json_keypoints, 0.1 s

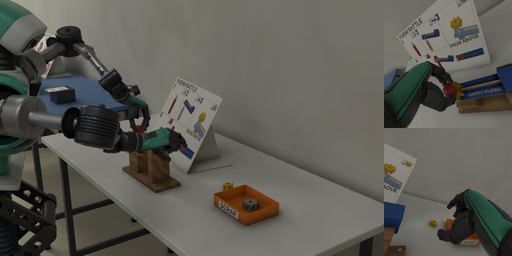R 548 -52 915, 64 22 -73, 76 -10 64, 35, tips 15 12 124, 15 81 125, 6 44 74, -10 40 66, -21 39 59. L 465 175 932, 1 1 -100, -81 -59 -1, 24, tips 16 -27 124, 24 -66 126, 6 -67 125, -10 -43 56, -22 -42 51. Base. Camera 235 -1553 1484, 23 92 -31, 97 -25 -2
{"right": {"points": [470.5, -79.4, 1002.7, 526.4, -49.7, 897.1, 568.7, -55.2, 932.4], "thumb": [14.6, 12.1, 124.0], "index": [15.2, 81.3, 125.4], "middle": [6.3, 43.7, 74.1], "ring": [-9.8, 40.1, 66.1], "little": [-21.2, 38.6, 59.4]}, "left": {"points": [463.7, 173.8, 1051.6, 446.8, 161.8, 931.4, 482.3, 187.8, 931.9], "thumb": [15.6, -27.4, 124.0], "index": [23.8, -65.9, 125.6], "middle": [6.1, -66.9, 124.7], "ring": [-10.3, -42.6, 55.6], "little": [-22.0, -41.9, 50.8]}, "base": [0.0, 0.0, 0.000]}

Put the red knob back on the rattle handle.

{"right": {"points": [470.7, -79.3, 1002.8, 526.6, -49.6, 897.1, 569.0, -55.2, 932.5], "middle": [6.3, 43.8, 73.7], "ring": [-9.8, 40.0, 65.6], "little": [-20.5, 38.7, 58.7]}, "left": {"points": [461.6, 173.9, 1050.3, 447.1, 172.8, 930.3, 475.9, 176.5, 930.3], "thumb": [16.5, -45.6, 118.6], "index": [22.2, -55.8, 122.7], "middle": [6.0, -57.8, 121.7], "ring": [-10.7, -42.1, 56.1], "little": [-21.6, -41.9, 50.8]}}
